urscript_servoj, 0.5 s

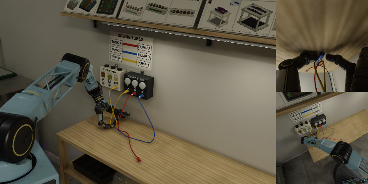R joints -41 77 13 51 -47 77 61, 733 483 830, 21 -56 -80, 98 15 15, 21, tips 0 -23 158, 30 123 159, 0 21 161, -30 125 157. Torso joints 585. Base. Camera -17 -726 1632, 57 73 -37, 80 -60 5
servoj([-0.7113, 1.3439, 0.2196, 0.8963, -0.8152, 1.3443, 1.0597])
rq_move(220)
set_thumb([0.000, -0.023, 0.158])
set_index([0.030, 0.123, 0.159])
set_middle([0.000, 0.021, 0.161])
set_ring([-0.030, 0.125, 0.157])
set_torso([0.585])
set_base([0.000, 0.000, 0.0000])

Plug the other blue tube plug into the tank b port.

servoj([-0.7118, 1.3444, 0.2189, 0.8962, -0.8157, 1.3437, 1.0610])
rq_move(244)
set_thumb([0.000, -0.017, 0.158])
set_index([0.030, 0.125, 0.156])
set_middle([0.000, 0.012, 0.160])
set_base([0.000, 0.000, 0.0002])
